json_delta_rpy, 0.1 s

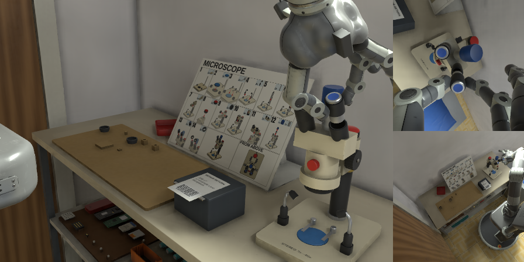R 523 -371 310, 53 -1 -85, 74 -48 47, 23, tips 0 -25 175, 30 95 177, 0 21 177, -30 94 176. Base. Camera -58 -649 473, 66 67 -34, 71 -70 1

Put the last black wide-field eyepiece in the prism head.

{"arm": {"grip": 0.05}}
